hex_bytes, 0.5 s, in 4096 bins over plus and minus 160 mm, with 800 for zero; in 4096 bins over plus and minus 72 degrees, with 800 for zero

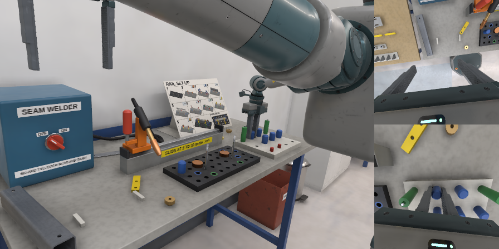R 342 406 1247, 0 100 0, 82 0 57, 28. L -212 45 519, 0 100 0, 71 0 71, 128. Base. Camera 444, 2 28 96, 100 -6 0

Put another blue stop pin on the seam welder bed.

8018046FE7FA7F7800FF8800800800800800800000800800800
